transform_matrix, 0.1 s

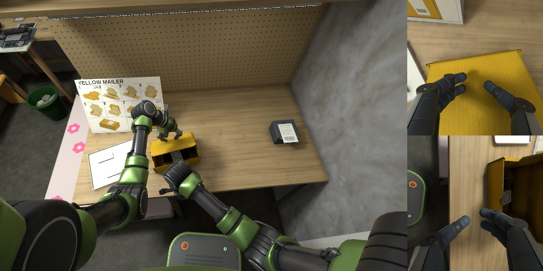R 368 123 118, 45 17 -88, 82 30 48, 16, tips 0 -17 146, 12 16 147, -12 16 147. L 582 201 134, 6 0 -100, 11 -99 0, 29, tips 0 24 146, 12 -23 147, -12 -23 147. Base. Camera 103 6 974, 51 4 -86, 7 -100 0
right matrix: -0.347 0.821 0.454 0.368 0.938 0.305 0.166 0.123 -0.002 0.484 -0.875 0.118; gripper: 0.016; thumb: 0.000 -0.017 0.146; index: 0.012 0.016 0.147; middle: -0.012 0.016 0.147
left matrix: 0.992 0.107 0.063 0.582 0.107 -0.994 0.004 0.201 0.063 0.003 -0.998 0.134; gripper: 0.029; thumb: 0.000 0.024 0.146; index: 0.012 -0.023 0.147; middle: -0.012 -0.023 0.147
base: 0.000 0.000 0.000

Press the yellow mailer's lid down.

right matrix: -0.347 0.820 0.455 0.368 0.938 0.305 0.166 0.122 -0.002 0.484 -0.875 0.118; thumb: 0.000 -0.018 0.146
left matrix: 0.976 0.107 0.191 0.571 0.105 -0.994 0.021 0.197 0.192 -0.001 -0.981 0.125; gripper: 0.030; index: 0.012 -0.023 0.146; middle: -0.012 -0.023 0.146
